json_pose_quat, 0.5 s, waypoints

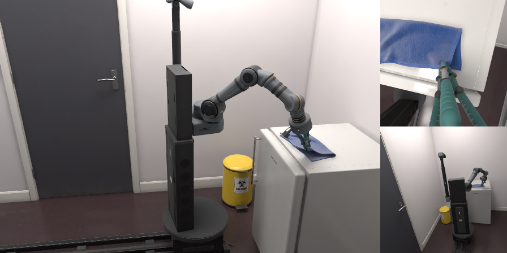R 456 -446 904, 45 13 -88, 67 -70 24, 7. Base. Camera -541 -1755 1678, 26 88 -39, 96 -28 -1
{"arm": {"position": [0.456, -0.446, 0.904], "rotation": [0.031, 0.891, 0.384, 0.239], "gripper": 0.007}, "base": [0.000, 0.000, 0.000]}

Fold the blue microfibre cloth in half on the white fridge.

{"arm": {"position": [0.512, -0.418, 0.958], "rotation": [0.029, 0.891, 0.383, 0.240], "gripper": 0.006}}
